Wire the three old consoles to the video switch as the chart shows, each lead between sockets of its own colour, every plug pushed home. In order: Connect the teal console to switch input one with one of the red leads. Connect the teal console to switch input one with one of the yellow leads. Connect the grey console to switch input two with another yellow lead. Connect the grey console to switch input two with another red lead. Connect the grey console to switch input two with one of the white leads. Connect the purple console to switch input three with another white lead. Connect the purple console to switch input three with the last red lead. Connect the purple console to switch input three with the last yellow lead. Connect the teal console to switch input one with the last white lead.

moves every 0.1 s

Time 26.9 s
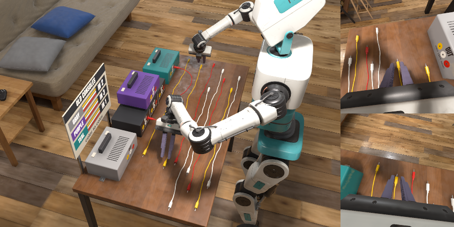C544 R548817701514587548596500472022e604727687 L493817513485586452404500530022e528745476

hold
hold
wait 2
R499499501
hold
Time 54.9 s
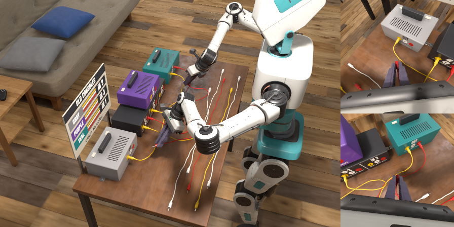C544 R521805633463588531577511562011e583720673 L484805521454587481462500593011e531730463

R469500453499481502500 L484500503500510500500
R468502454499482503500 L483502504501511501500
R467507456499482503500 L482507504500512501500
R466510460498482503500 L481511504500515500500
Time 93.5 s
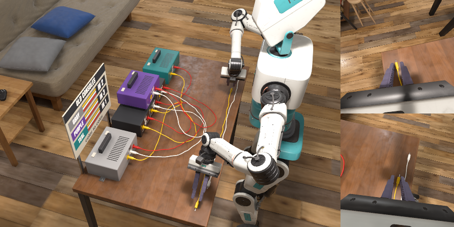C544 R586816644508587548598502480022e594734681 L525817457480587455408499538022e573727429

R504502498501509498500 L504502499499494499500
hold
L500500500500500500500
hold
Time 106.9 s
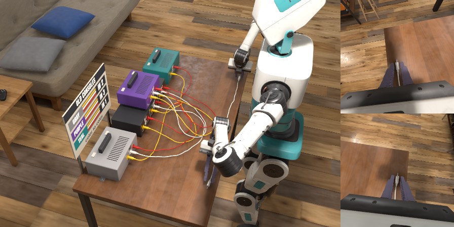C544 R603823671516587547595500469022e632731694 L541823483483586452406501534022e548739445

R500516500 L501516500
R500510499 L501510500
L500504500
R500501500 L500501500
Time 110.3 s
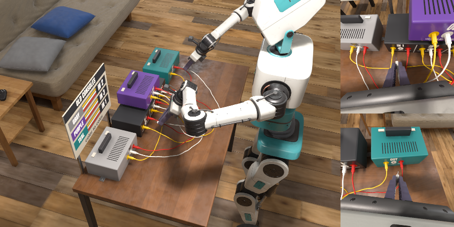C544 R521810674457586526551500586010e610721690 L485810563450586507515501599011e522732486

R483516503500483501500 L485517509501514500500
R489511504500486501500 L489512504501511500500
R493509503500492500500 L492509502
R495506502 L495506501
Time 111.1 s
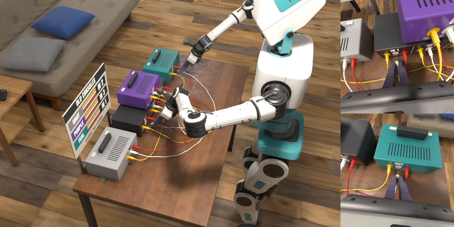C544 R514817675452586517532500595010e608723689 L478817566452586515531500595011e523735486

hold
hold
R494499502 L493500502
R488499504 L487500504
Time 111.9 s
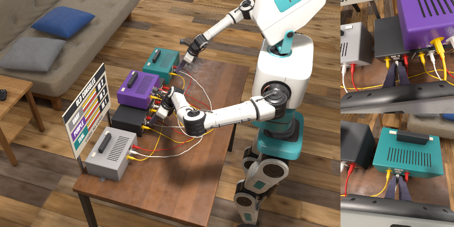C544 R509817677452586516532500595011e604723687 L473817568453587515531500595011e522735489

R487497505 L487497504
R485497505 L483496505
R486497505 L486496504
R488497504
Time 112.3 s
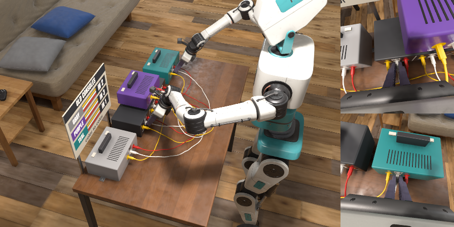C544 R507817677454588515531500595011e601724686 L471817569454588514531500595011e522735491

R496498502 L496498501
R501499500 L501499500
R502499500 L502499499
hold
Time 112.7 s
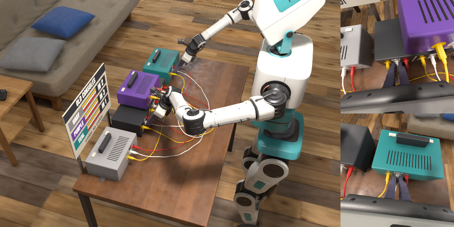C544 R507817678452586516531500595010e603724687 L471817569452586515531500595011e522735490

hold
R501499500500501500511 L501499500500500500511
hold
R501499500500500500500
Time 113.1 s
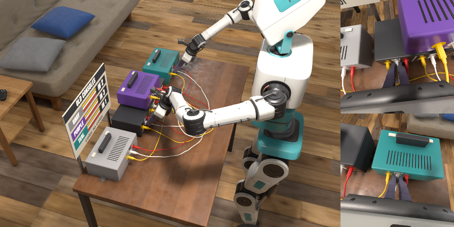C544 R507817678452586516532500595018e603724687 L471817569452586515531500595011e522735490

hold
hold
L500500499
R501499499 L501499499
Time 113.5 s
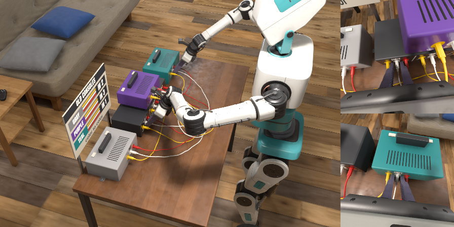C544 R507817678452586516532500595021e603724687 L471817569452586515531500595022e522735489

R505493497 L505493498
R510484495 L510484495
R516474488 L517474491
R519467480e517483506 L522467487
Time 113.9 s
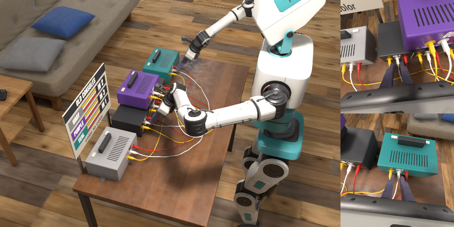C544 R511810675452586516532500595021e608721689 L475810566452586516531500595022e523731485

R520465473e514481504 L523465484
R520466469 L524467482
R519468467 L523469481
R518470465 L522470480
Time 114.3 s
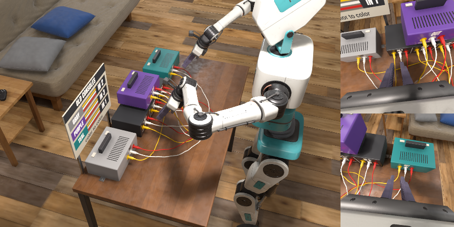C544 R521793660452586516532500595021e612714690 L487793558452586516531500595022e526724474

R517472463 L522471479e511484476
R515473462500500499538 L522472478499501499538e513483476
R514475462 L520474479
R513476464 L518477480
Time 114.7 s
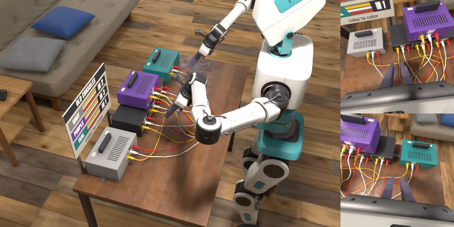C544 R527781643452586516532500595027e609708687 L496781548452586516532500595022e531718464

R511480469 L515481483
R509485475e489484492 L512486486
R506491483 L508490491
R503494489 L505493495500500500500
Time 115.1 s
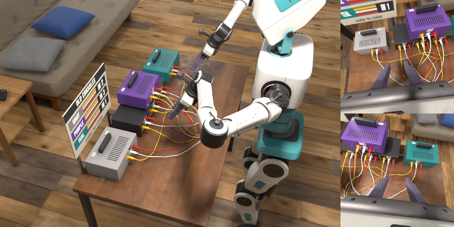C544 R531775634452586516532500595059e604702684 L500775543452586516532500595059e535715458

R502498495499500499500 L503497497
hold
R500500500
hold
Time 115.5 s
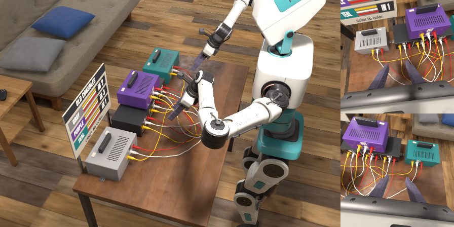C544 R531775633453587516532500595059e604702683 L501775542452586516532500595060e536715457

hold
hold
hold
hold
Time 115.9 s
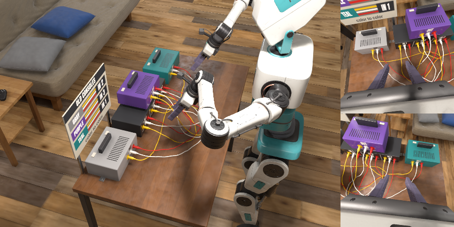C544 R531775633453587516532500595059e604702683 L501775542452586516532500595060e536715457

hold
hold
hold
hold
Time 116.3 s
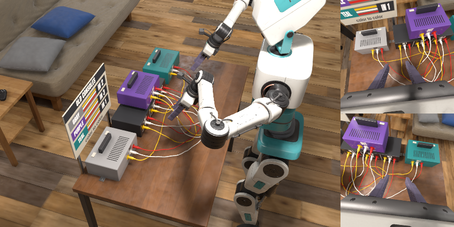C544 R531775633453587516532500595059e604702683 L501775542452586516532500595060e536715457

done
